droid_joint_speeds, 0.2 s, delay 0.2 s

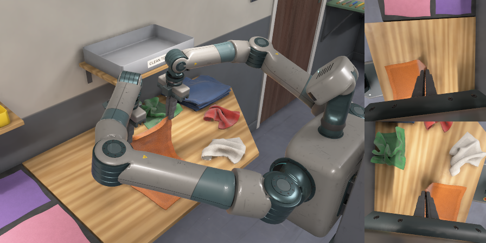R joints 107 9 -95 79 -82 88 -21, 677 30 213, 17 0 -99, -99 0 -17, 4. L joints 107 42 -93 95 94 -91 -37, 673 254 214, 18 0 -98, 98 1 18, 4. Torso joints 612. Base. Camera -207 891 1015, 57 -60 -56, -73 -69 0

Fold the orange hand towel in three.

[-0.15, -0.10, -0.04, -0.40, -0.03, -0.03, -0.30, 1.00, -0.15, -0.15, -0.03, -0.37, -0.04, 0.05, -0.22, 1.00, 0.000, 0.000, 0.000, 0.00]
